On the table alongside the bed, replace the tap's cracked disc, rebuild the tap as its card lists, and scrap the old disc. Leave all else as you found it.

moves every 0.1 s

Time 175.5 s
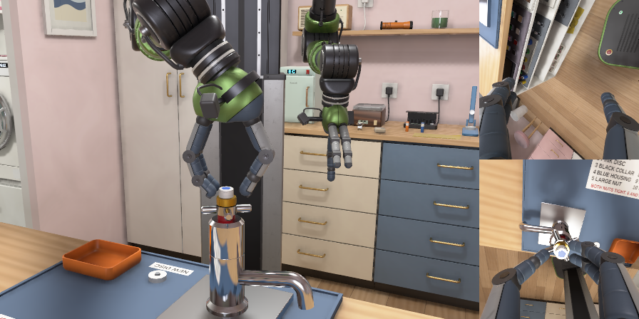C512 R497542402500600500402500518029t500477645i512522647m488523647e460486489 L555562502498590456503544590126t500575645i512426647m488426647e559494597

R500499501
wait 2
Rt500504500i500495500m500495500
hold
Rt500504500i500495500m500495500
Rt500504500i500495500m500495500
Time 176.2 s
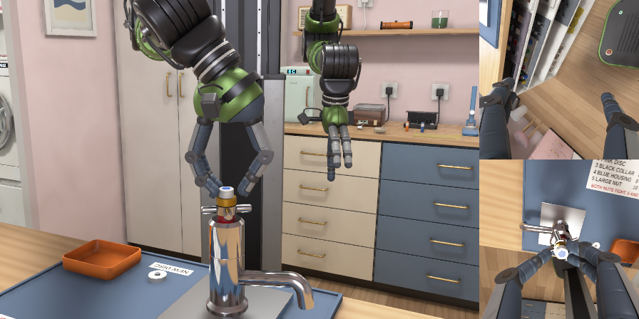C512 R498542402500600500402500518021t500480645i512518647m488519647e461486489 L555562502498590456503544590126t500575645i512426647m488426647e559494597

Rt500504500i500495500m500495500
Rt500504500i500495500m500499500
Rt500504500i500495500m500501500
Rt500504500i500499500
Rt500505501i500501500
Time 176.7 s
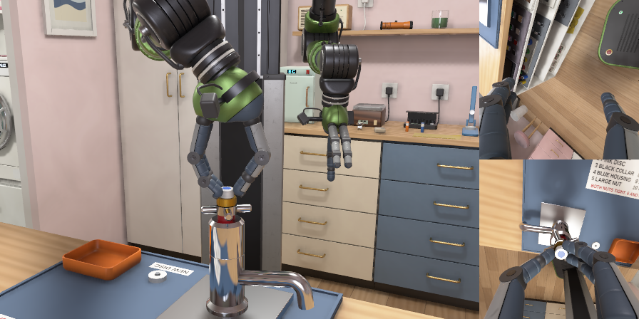C512 R497542402500600500402500518013t500485645i512513647m488518647e460486489 L555562502498590456503544590126t500575645i512426647m488426647e559494597

Rt500502499i500497499m500496499
Rt500503498i500494498m500494498
Rt500502498i500493498
Rt500504499i500493498m500494499
hold
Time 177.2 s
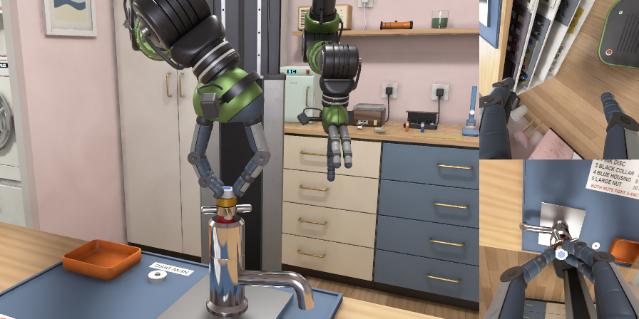C512 R497542402500600500402500518011t500486645i512512647m488516647e460486489 L555562502498590456503544590126t500575645i512426647m488426647e559494597

R500497501t500505498
R500493502i500496499
R500491501
hold
hold
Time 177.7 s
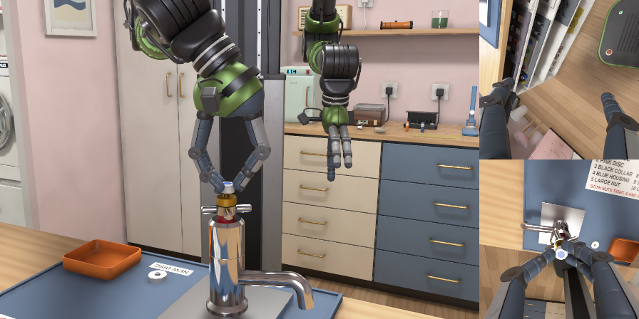C512 R498540402500600500402500517010t500486645i512512647m488516647e461486489 L555562502498590456503544590126t500575645i512426647m488426647e559494597

hold
hold
R489500506
R478501511500500499500
R461502518501500499500
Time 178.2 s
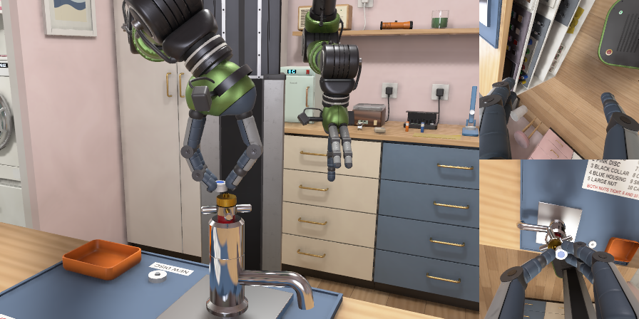C512 R495540403500600500402500518010t500486645i512512647m488516647e459487491 L555562502498590456503544590126t500575645i512426647m488426647e559494597

R448504523502500498500
R439510526502500498500
R439519527502500498500
R451535522502500498500t500505498i500495498
R467550515502500499500i500496498
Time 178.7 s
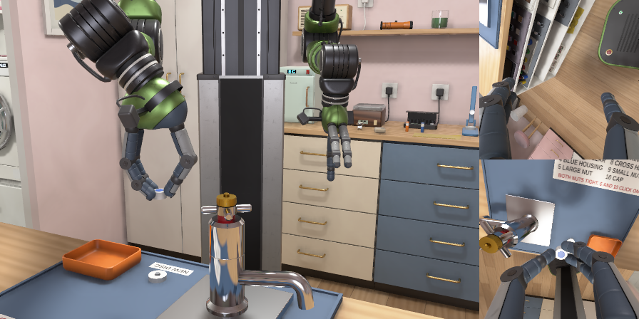C512 R471548413504600503402503518010t500486645i512512647m488516647e449495501 L555562503498590456503544590126t500575645i512426647m488426647e559494597

R481559509
R490561505t500504499i500496499
R495560503t500505499m500495498
R497559502t500506498i500495498m500494498
R498554502
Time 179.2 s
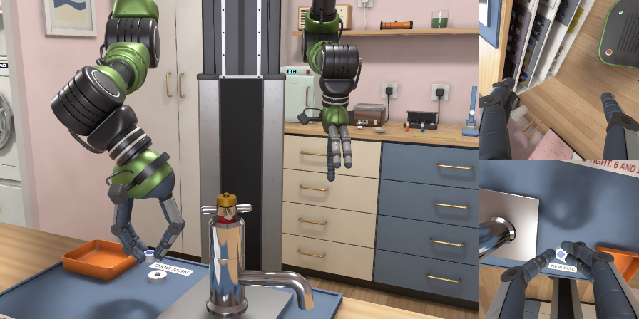C512 R467573415504600504402503518010t500486645i512511647m488516647e447495500 L555562502498590456503544590126t500575645i512426647m488426647e559494597

R498546502t500507497i500495498
R499535502
R500524501
hold
R500505501t500505498i500496499m500495498
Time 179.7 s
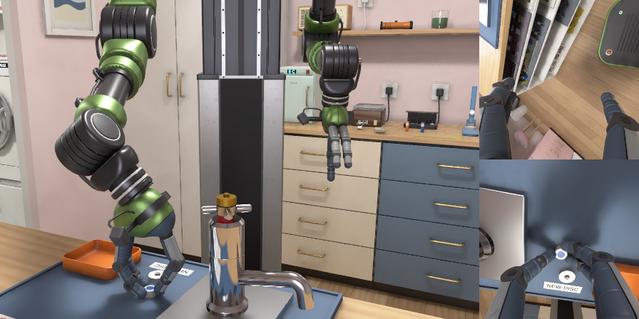C512 R467585415504600504402503518010t500487645i512511646m488516647e447489492 L555562502498590456503544590126t500575645i512426647m488426647e559494597

Rt500504498i500497499
Rt500504499
Rm500496499
hold
Rt500503499i500498499m500498499
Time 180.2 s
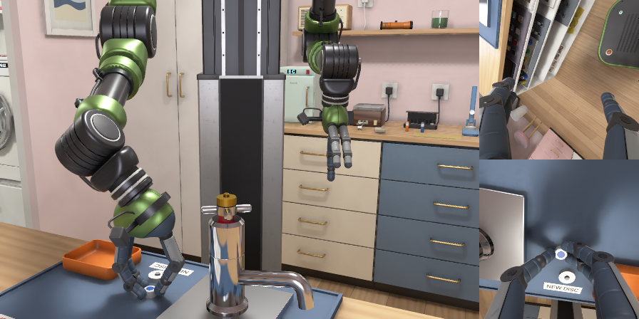C512 R467586415504600504402503518011t500486645i512511647m488516647e447489492 L555562502498590456503544590126t500575645i512426647m488426647e559494597

R500499501500502500500t500500499i500500501m500499500
R500499501500503500500t500498500i500502500m500501500
R500499501500504500500t500497500i500503500m500503500
R500499501500503500500t500496500i500505500m500504500
R500497501500503500500t500492500i500511500m500508500
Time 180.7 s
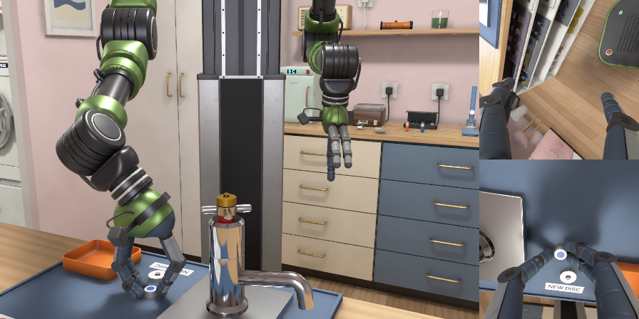C512 R467586415504600504402503522018t500482645i512515647m488519647e447490493 L555562502498590456503544590126t500575645i512426647m488426647e559494597

R500491501500503500500t500491500i500512500
R500481501i500509500
R501469501
R503457500500501500500
R506446499500504500500
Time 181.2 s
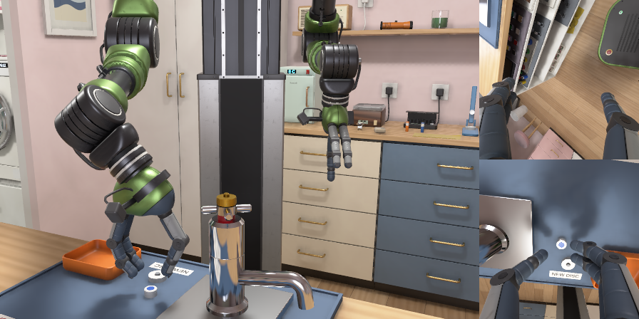C512 R468575415504600503403503524034t500474645i512525647m488525647e447494499 L555562502498590456503544590126t500575645i512426647m488426647e559494597

R510437497499508501500
R515432495499511501500
R519429494499513502500
R526432490499515502500
R537440485499516502500
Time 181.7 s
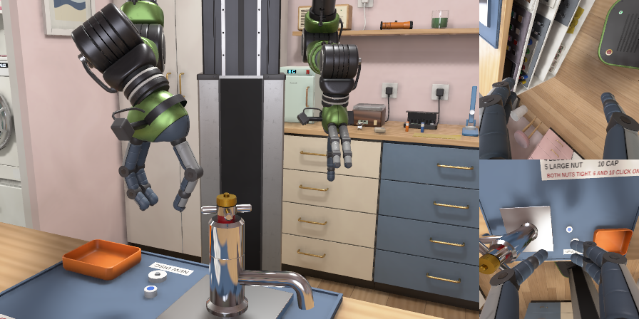C512 R474550412502600501408502538034t500474645i512525647m488525647e450497504 L555562502498590456503544590126t500575645i512426647m488426647e559494597

R547454481499516502500
R554471478499515501500
R551486479499512501500
R542495483499509501500
R528499489499506501500
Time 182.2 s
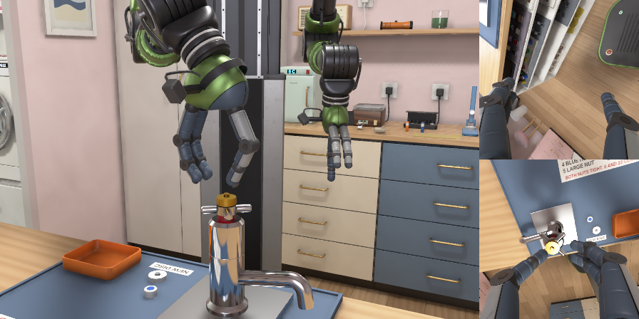C512 R495538403500600500417500556034t500474645i512525647m488525647e459492497 L555562502498590456503544590126t500575645i512426647m488426647e559494597

R515500495
hold
hold
R499499501
hold
R499500501501500501500t500501500i500499500m500498500
